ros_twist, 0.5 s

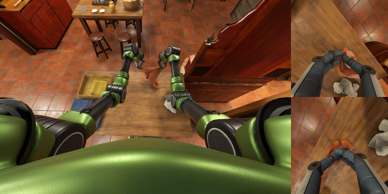R 714 -147 1012, 1 1 -100, -79 -61 -1, 0, tips 0 -5 144, 12 -3 143, -12 6 146. L 724 55 1011, -1 1 -100, 65 -76 -2, 0, tips 0 13 144, 12 -1 146, -12 -4 146. Base. Head 0 66. Camera 96 0 1724, 41 0 -91, 0 -100 0

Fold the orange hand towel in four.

right_twist: {linear: {x: 0.001, y: -0.001, z: 0.089}, angular: {x: 0.00, y: 0.00, z: 0.00}}
right_gripper: {position: 0.000}
right_thumb: {thumb_x: 0.000, thumb_y: 0.000, thumb_z: 0.000}
right_index: {index_x: 0.000, index_y: 0.000, index_z: 0.000}
right_middle: {middle_x: 0.000, middle_y: 0.000, middle_z: 0.000}
left_twist: {linear: {x: 0.000, y: 0.000, z: 0.088}, angular: {x: 0.00, y: 0.00, z: 0.00}}
left_gripper: {position: 0.000}
left_thumb: {thumb_x: 0.000, thumb_y: 0.000, thumb_z: 0.000}
left_index: {index_x: 0.000, index_y: 0.000, index_z: 0.000}
left_middle: {middle_x: 0.000, middle_y: 0.000, middle_z: 0.000}
cmd_vel: {linear: {x: 0.000, y: 0.000}, angular: {z: 0.000}}
head: {pan: 0.00, tilt: 0.00}
